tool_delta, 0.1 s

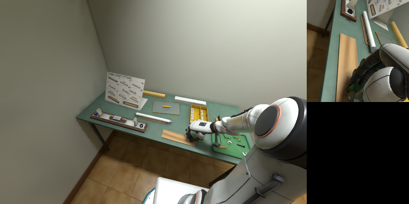R 283 705 397, 0 100 0, -74 0 68, 14, tips 21 49 177, 34 84 178, 9 84 178, -14 57 94, -30 56 85. Base. Camera 751, 0 67 75, 100 0 0

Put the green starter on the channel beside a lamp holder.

R500500500500500500486t501512497i499496498m499493498r500500496l501500496 B500500500
